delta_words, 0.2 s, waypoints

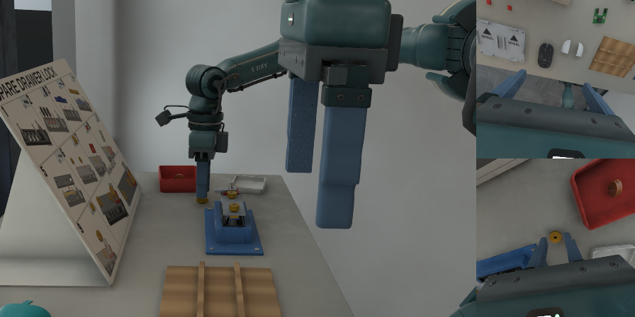R -53 331 1040, 0 100 -1, 4 1 100, 33. L 58 107 371, 0 100 0, -7 0 100, 110. Base. Camera 360, 1 25 97, 100 -5 0

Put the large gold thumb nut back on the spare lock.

R down 6 B500500500
